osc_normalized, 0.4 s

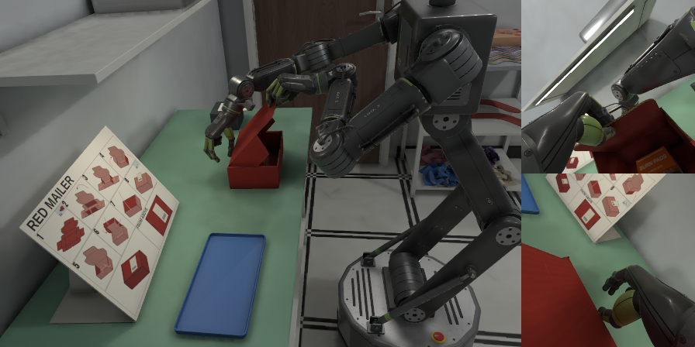R 634 22 879, -7 5 -100, 84 54 -3, 30, tips 14 25 124, 24 70 125, 7 70 126, -10 40 66, -22 39 59. L 464 2 1046, 67 3 -74, -74 -3 -67, 0, tips 13 -38 125, 24 -50 125, 3 -50 124, -10 -43 56, -22 -42 51. Base. Camera 308 1133 1517, 16 -83 -53, -99 -13 -8

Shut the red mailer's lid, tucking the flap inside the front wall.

[0.000, 0.000, 0.000, 0.000, 0.000, 0.000, 0.22, 0.004, -0.008, 0.001, 0.000, 0.000, 0.000, 0.000, 0.000, 0.000, 0.000, 0.000, 0.000, 0.000, 0.000, 0.000, -0.009, 0.006, -0.009, 0.020, -0.434, -0.007, 1.00, 0.000, 0.000, 0.000, -0.001, 0.008, -0.007, 0.000, 0.000, 0.000, 0.000, 0.000, 0.000, 0.000, 0.000, 0.000, 0.000, 0.000, 0.000]
